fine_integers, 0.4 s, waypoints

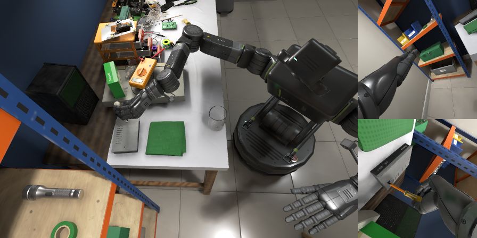R 757 -438 881, 58 -77 -26, 77 62 -11, 14, tips 15 31 124, 21 59 125, 5 61 124, -13 60 121, -27 58 110. L 558 226 879, 39 -14 -91, -85 32 -42, 30, tips 56 -104 75, 27 -144 97, 5 -154 101, -18 -145 98, -39 -121 88. Camera 847 73 1530, -30 -42 -86, -74 67 -7
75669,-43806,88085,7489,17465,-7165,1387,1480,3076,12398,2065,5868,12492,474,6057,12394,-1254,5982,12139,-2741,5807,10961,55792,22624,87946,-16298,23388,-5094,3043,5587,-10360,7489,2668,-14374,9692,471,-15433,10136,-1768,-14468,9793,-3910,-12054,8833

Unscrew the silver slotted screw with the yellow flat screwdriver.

75562,-44084,88157,4984,18010,-5188,0,1803,7199,10288,1950,2994,10911,464,4957,11931,-1121,5256,11801,-2735,5804,10962,55820,22591,87916,-16300,23388,-5095,3052,5548,-10348,7417,2691,-14359,9674,471,-15536,10046,-1774,-14463,9799,-3956,-12284,8520
